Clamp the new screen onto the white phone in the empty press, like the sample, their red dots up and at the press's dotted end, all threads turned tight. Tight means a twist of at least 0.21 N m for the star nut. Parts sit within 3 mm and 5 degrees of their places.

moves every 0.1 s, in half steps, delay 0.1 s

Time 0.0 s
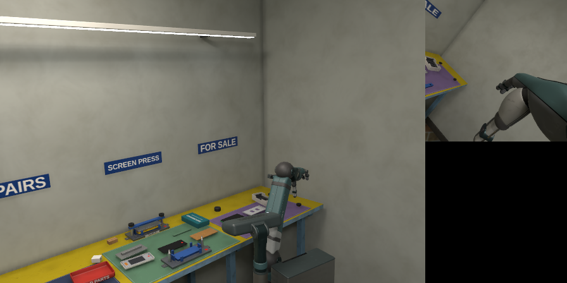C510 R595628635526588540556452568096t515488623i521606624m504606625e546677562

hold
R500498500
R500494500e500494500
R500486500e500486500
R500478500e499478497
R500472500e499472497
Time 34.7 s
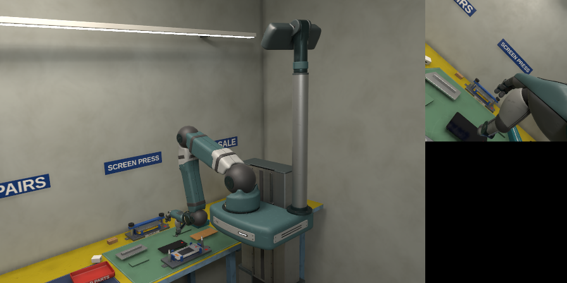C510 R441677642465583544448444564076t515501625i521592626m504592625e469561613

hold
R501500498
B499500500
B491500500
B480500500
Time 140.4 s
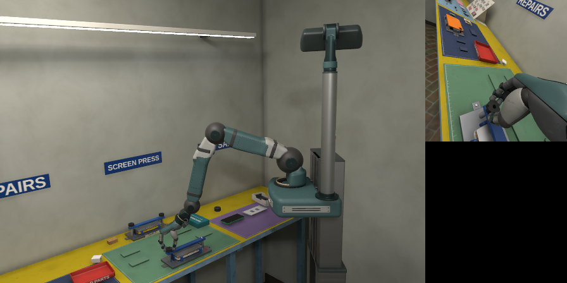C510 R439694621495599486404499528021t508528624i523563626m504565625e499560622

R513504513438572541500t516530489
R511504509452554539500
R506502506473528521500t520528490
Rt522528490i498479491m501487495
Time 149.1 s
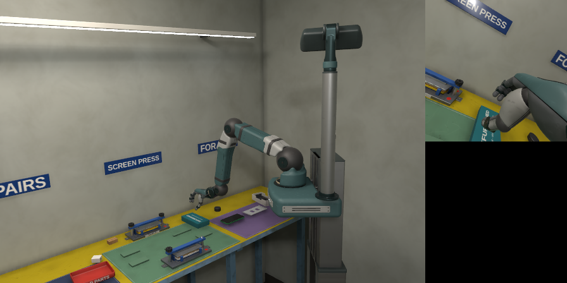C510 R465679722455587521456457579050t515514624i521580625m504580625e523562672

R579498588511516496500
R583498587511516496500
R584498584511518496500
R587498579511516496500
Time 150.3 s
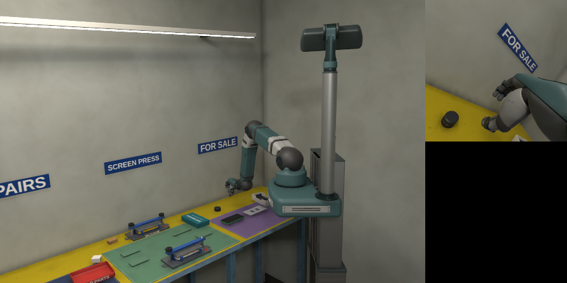C510 R519678770475581553480442579050t515514624i521580625m504580625e551569692

R608498549510518493500
R601498541508516493500
R586498531506512494500
R559498519504508494500
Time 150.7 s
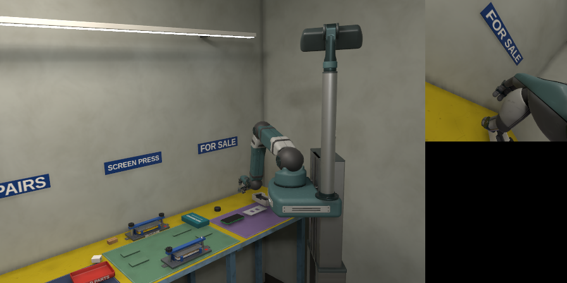C510 R540677780486579560486438578050t515514624i521580625m504580625e561571695

R528500508503504497500
hold
hold
hold
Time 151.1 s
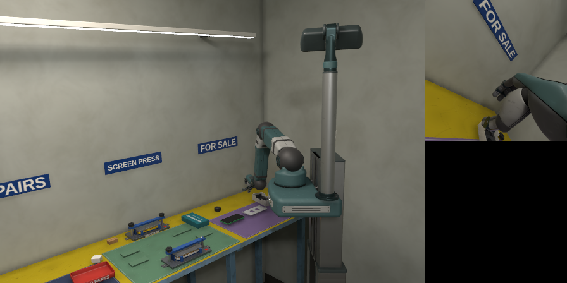C510 R547677782490578562487437577050t515514624i521580625m504580625e565572696

B500500502
B500500510
R500500500 B500500522
B500500535
R498498499 B500500546
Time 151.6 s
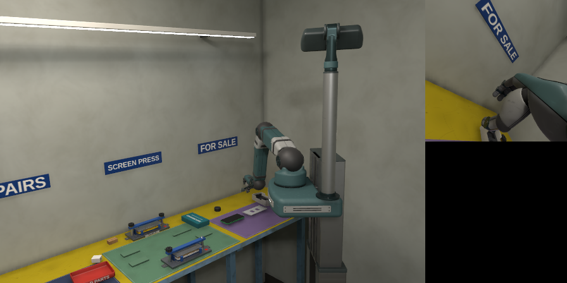C510 R543677781488578562485437576050t515514624i521580625m504580625e563572696

B500500556
B500500565
B500500572
R498500500 B500500577
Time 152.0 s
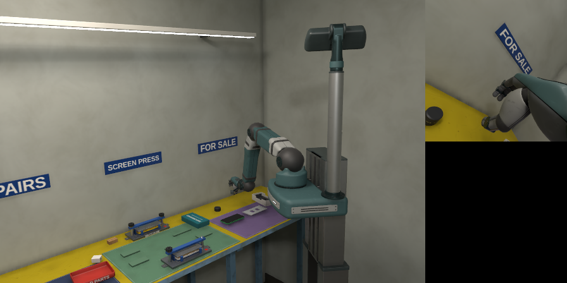C510 R518677771479578559474437573050t515514624i521580625m504580625e551572690

B500500581
R498500498 B500500583
B500500584
B500500582
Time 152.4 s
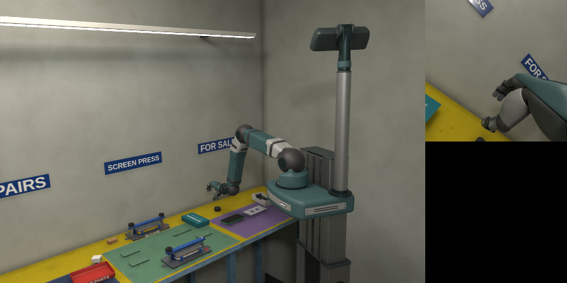C510 R484677750466578553458437565050t515514624i521580625m504580625e534572678

B500500578
B500500573
R500500500 B500500567
B500500558
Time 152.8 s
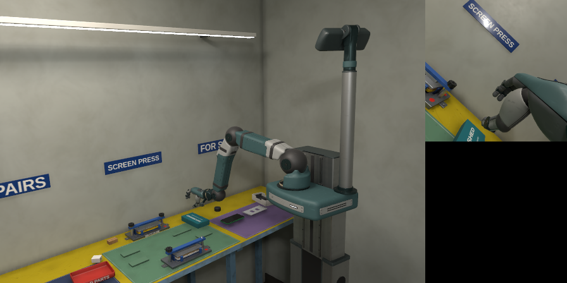C510 R456677722455578544445437554050t515514624i521580625m504580625e521572663

R502500501 B500500548
B500500537
B500500526
R500500500 B500500513
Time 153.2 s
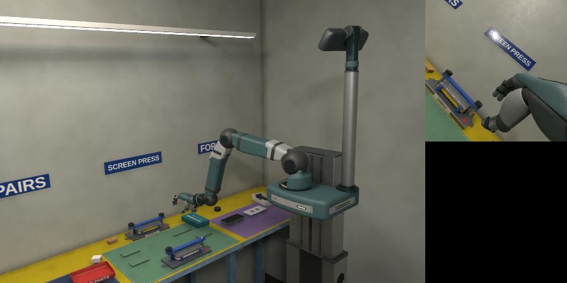C510 R442677701449578537437437546050t515514624i521580625m504580625e515572653

R501500503 B496500504
B487500499
B474500499
B461500499
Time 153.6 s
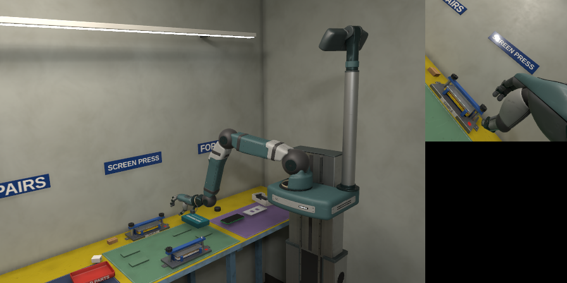C510 R441677699449578536436437544050t515514624i521580625m504580625e515572652

B449500500
B441500500
B435500501
B433500500
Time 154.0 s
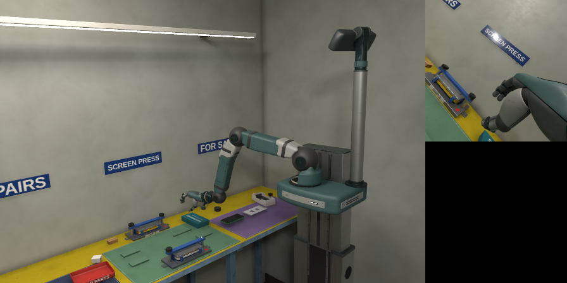C510 R456677712449578536436437544050t515514624i521580625m504580625e530572665

B433500500
B437500500
B443500501
B452500501
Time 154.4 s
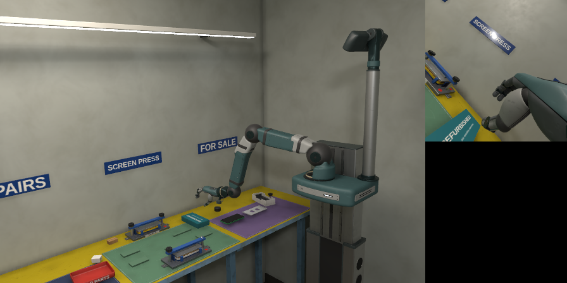C510 R476677730448578536436437544050t515514624i521580625m504580625e550572682

B463500500
B476500500
hold
B498500494
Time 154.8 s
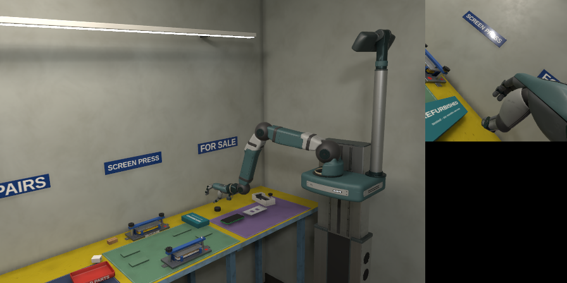C510 R489677740448578536436437544050t515514624i521580625m504580625e562572693

B501500484
B501500470
R504498505 B500500459
B500500448
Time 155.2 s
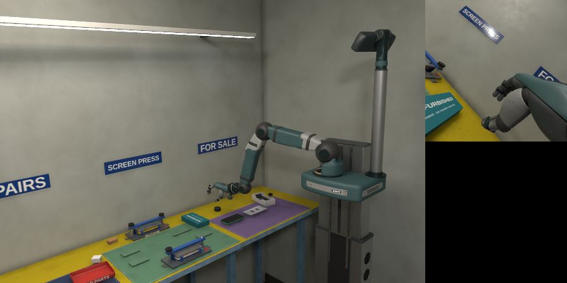C510 R492677746450578538438437547050t515514624i521580625m504580625e564572696

R500500500 B500500439
B500500430
R501500503 B500500424
B500500420
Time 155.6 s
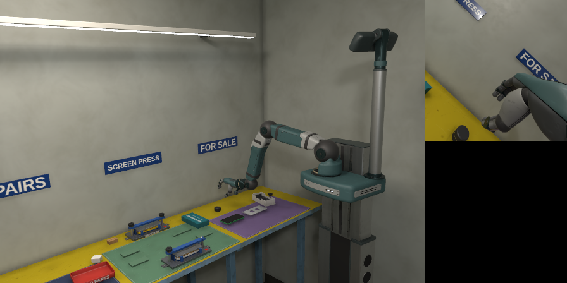C510 R509677770457578546447437557050t515514624i521580625m504580625e572572709

B500500418
R500500500500500500500 B500500416
B500500418
B500500421
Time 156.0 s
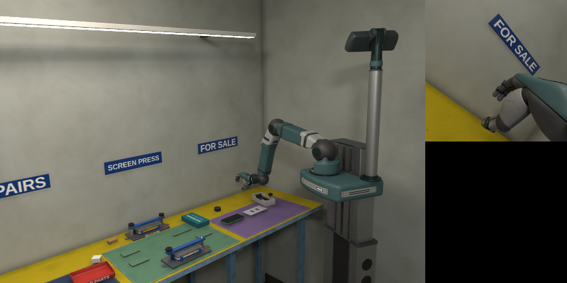C510 R540677798469578555461437567050t515514624i521580625m504580625e586572724

B500500426
B500500432
R500500498 B500500440
B500500450
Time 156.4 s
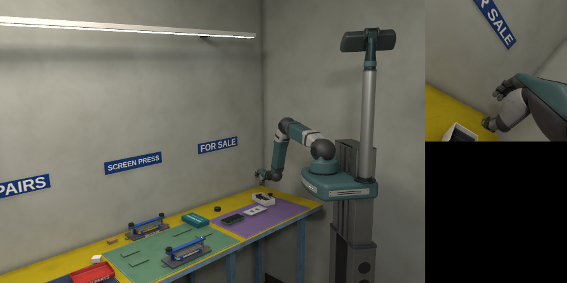C510 R573677817481578560477437574050t515514624i521580625m504580625e602572734

B500500461
R498500500 B500500473
R498500499 B500500485
R498500499
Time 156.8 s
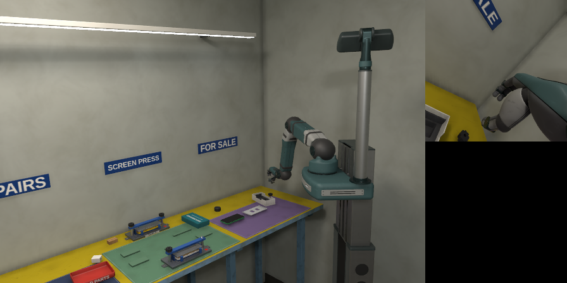C510 R592677824489578562486437576050t515514624i521580625m504580625e612572738

R498498499500500500500
hold
R500500500
hold
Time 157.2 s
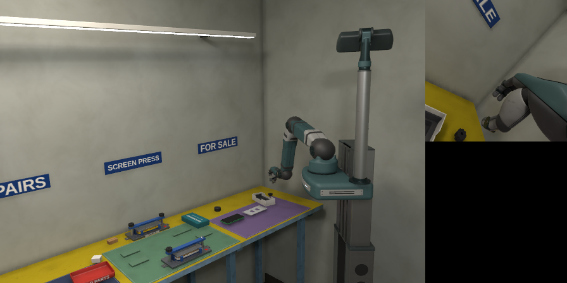C510 R593677824489578562486437576050t515514624i521580625m504580625e612572738

hold
hold
R498506509491500498500
R498516521482500497500
R498524534472500496500
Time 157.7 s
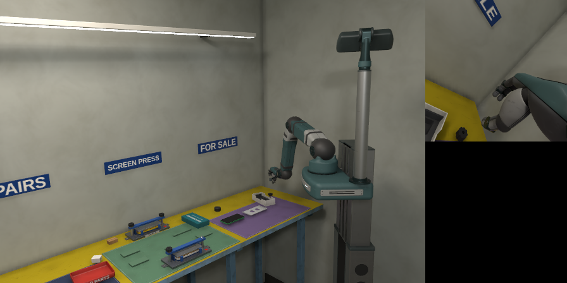C510 R593678824489579560486439578050t515514624i521580625m504580625e612572738

R500530540465502494500
R500530542462500493500
R500530542462500493500
R498532542463500495500
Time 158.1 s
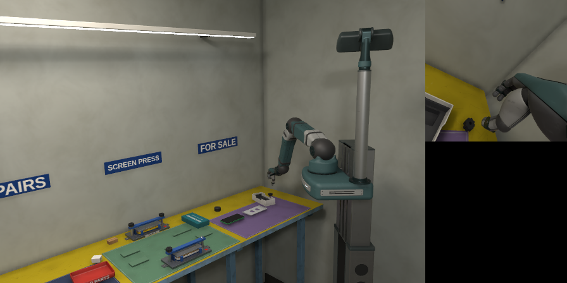C510 R593684831493591541484458589050t515514624i521580625m504580625e613573739

R500538540463502495500
R499556532463500495500
R501572523465500494500
R499576511474500495500
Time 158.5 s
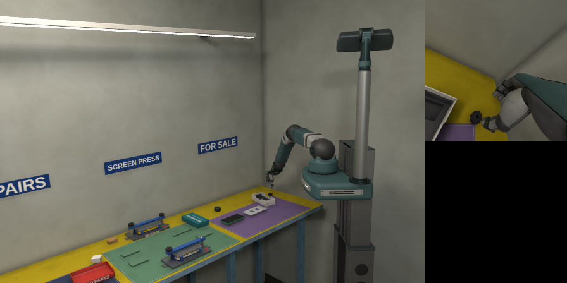C510 R593693838497599516484484597050t515514624i521580625m504580625e613584740

R501568504482500497500
R501554502
R501540502
R500526500500500500500
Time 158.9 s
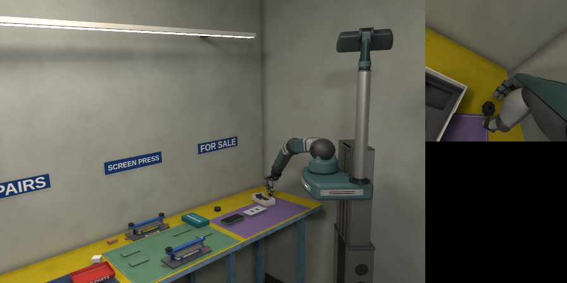C510 R593708839500600501483499599050t515514624i521580625m504580625e613603740

R500518500
hold
R500502500
hold
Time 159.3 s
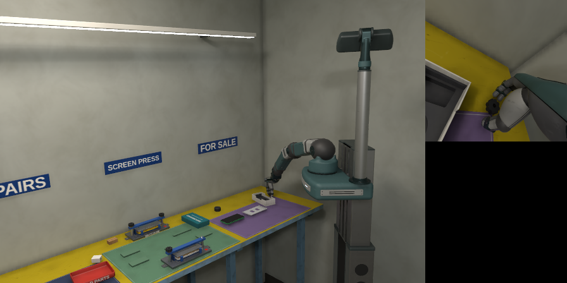C510 R593711840500600501483499599050t515514624i521580625m504580625e613609739

hold
Rt500505500i500495500m500495500
hold
Rt500505500i500495500m500495500
Rt500504500i500495500m500495500
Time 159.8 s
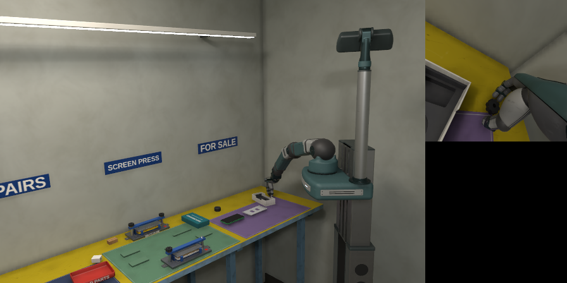C510 R593711839500600501483499599044t515517624i521576625m504576625e613609739

Rt500504500i500495500m500495500
Ri500495500m500495500
Rt500503500i500495500m500495500
Rt500503500i500495500m500495500
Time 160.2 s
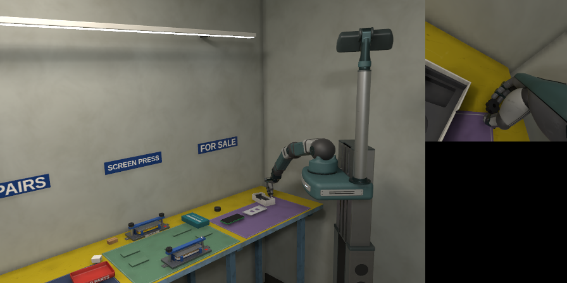C510 R593711839500600501483499599034t515522624i521570625m504571625e613609739

Rt500504500i500495500m500495500
Rt500504500i500495500m500495500
Rt500499500i500499500m500495500
Rt500502500i500498500m500499500
